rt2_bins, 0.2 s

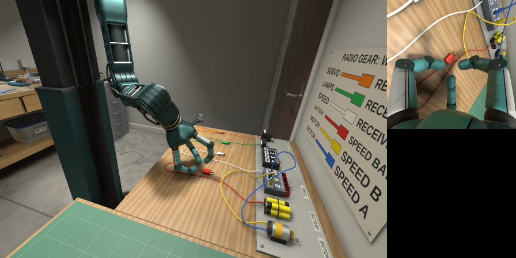R 432 -199 28, 61 -14 -78, 19 -93 32, 31, tips 0 -24 136, 21 12 136, -21 12 137. Base. Camera 457 -636 353, -12 90 -42, 99 15 5

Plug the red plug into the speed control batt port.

0 131 128 126 128 128 128 202 128 128 128 128 128 128 128 128 128 128 128 128
